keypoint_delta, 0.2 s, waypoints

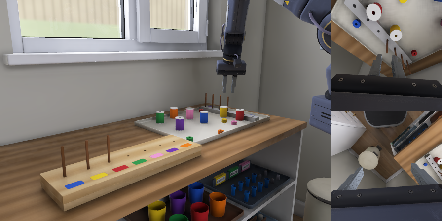R 602 -2 954, 0 100 0, -100 0 -8, 110. L 263 174 1113, 2 97 26, -100 0 7, 22. Base. Camera 289, 0 23 97, 100 0 0

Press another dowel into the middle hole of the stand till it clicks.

R499500500501500499501499499 L501503503499501499499501500 B500500500
